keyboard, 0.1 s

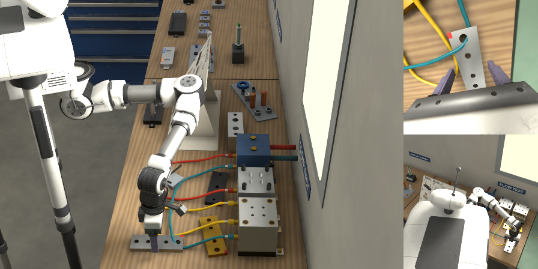R -149 1197 1112, 0 100 0, -3 0 -100, 76. Base. Camera 1230, -1 59 81, 100 1 0

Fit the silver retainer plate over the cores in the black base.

> f3
